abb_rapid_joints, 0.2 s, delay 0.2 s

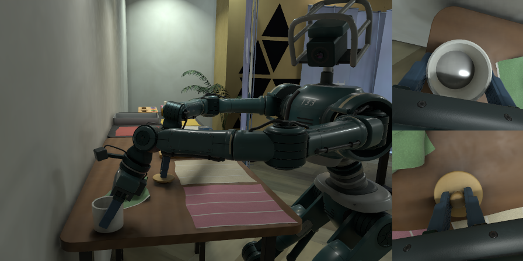R joints 88 17 -86 77 -101 88 -120, 556 -51 836, 17 0 -98, 0 -100 0, 20. L joints 88 26 -91 56 -107 63 -146, 709 220 836, 49 1 -87, 1 -100 0, 71. Torso joints 263. Base. Camera 623 907 1185, -17 -96 -21, -98 17 2
T_ROB_R: MoveAbsJ [87.8,16.9,-85.9,77.1,-101.5,87.8,-120.3], vmax, fine, tool0;
T_ROB_R: g_MoveTo 20.5;
T_ROB_L: MoveAbsJ [88.4,26.5,-90.9,56.2,-106.5,63.0,-145.5], vmax, fine, tool0;
T_ROB_L: g_MoveTo 71.2;
Set_torso [262.7];
Set_base [0.0,0.0,0.0];

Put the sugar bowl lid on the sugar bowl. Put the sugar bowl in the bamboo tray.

T_ROB_R: MoveAbsJ [91.7,18.3,-83.9,78.2,-98.6,91.9,-121.0], vmax, fine, tool0;
T_ROB_R: g_MoveTo 0.9;
T_ROB_L: MoveAbsJ [92.4,28.6,-90.0,60.8,-105.5,67.7,-144.2], vmax, fine, tool0;
T_ROB_L: g_MoveTo 61.3;
Set_base [0.0,-0.1,0.0];
